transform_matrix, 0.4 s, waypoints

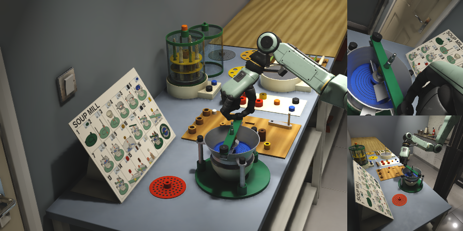R 567 38 165, 0 2 -100, 59 81 2, 9, tips 22 36 128, 24 76 130, 8 52 83, -13 48 73. Base. Camera -66 1457 1059, 46 -74 -49, -87 -50 -6
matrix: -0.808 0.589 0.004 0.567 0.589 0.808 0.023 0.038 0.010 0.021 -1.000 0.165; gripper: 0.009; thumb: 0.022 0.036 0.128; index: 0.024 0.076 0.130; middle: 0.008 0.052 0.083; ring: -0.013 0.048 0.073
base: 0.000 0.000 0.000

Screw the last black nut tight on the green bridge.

matrix: -0.367 0.930 0.026 0.566 0.930 0.367 0.016 0.036 0.005 0.030 -1.000 0.165; gripper: 0.000; thumb: 0.024 0.046 0.124; index: 0.026 0.067 0.126; middle: 0.008 0.052 0.077; ring: -0.013 0.050 0.069
